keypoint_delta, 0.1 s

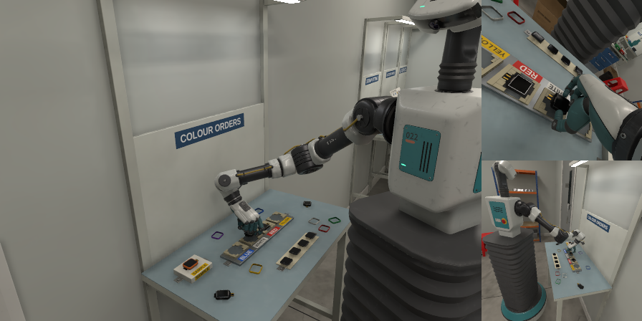R 14 659 1052, 0 100 0, 80 0 -60, 20, tips 17 22 107, 17 69 108, 6 45 63, -10 42 56, -22 42 51. Base. Camera 694, -1 33 95, 100 4 0

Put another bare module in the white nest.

R501510499511500492486500510t500507498i501492497m500500500r500500500l500500500 B500500500
